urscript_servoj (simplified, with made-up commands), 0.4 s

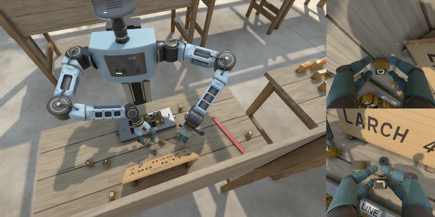R joints 81 17 -108 110 -139 61 -15, 426 75 921, 44 32 -84, 59 -81 0, 5, tips 19 -13 129, 19 8 127, -19 20 130, -19 -20 131. L joints 96 67 -119 111 -87 64 12, 405 271 908, -7 -15 -99, 88 -48 1, 36, tips 19 26 131, 19 -26 131, -19 -26 131, -19 26 131. Torso joints 761. Base. Camera 780 124 1791, -54 5 -84, 11 99 -1
right: servoj([1.4124, 0.2904, -1.8874, 1.9261, -2.4317, 1.0648, -0.2703])
right: rq_move(243)
right: set_thumb([0.019, -0.013, 0.129])
right: set_index([0.019, 0.008, 0.127])
right: set_middle([-0.019, 0.020, 0.130])
right: set_ring([-0.019, -0.020, 0.131])
left: servoj([1.6780, 1.1717, -2.0840, 1.9404, -1.5146, 1.1187, 0.2126])
left: rq_move(174)
left: set_thumb([0.019, 0.026, 0.131])
left: set_index([0.019, -0.026, 0.131])
left: set_middle([-0.019, -0.026, 0.131])
left: set_ring([-0.019, 0.026, 0.131])
set_torso([0.761])
set_base([0.000, 0.000, 0.0000])

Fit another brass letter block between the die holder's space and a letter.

right: servoj([1.4872, 0.2870, -1.7918, 2.0467, -2.3444, 1.2939, -0.0962])
right: rq_move(241)
right: set_middle([-0.019, 0.009, 0.127])
right: set_ring([-0.019, -0.009, 0.127])
left: servoj([1.8079, 1.0082, -2.1685, 2.1870, -1.9296, 1.3612, 0.7383])
left: rq_move(160)
left: set_thumb([0.019, 0.029, 0.131])
left: set_index([0.019, -0.029, 0.132])
left: set_middle([-0.019, -0.029, 0.131])
left: set_ring([-0.019, 0.029, 0.131])
set_torso([0.762])
set_base([0.000, 0.000, -0.0002])
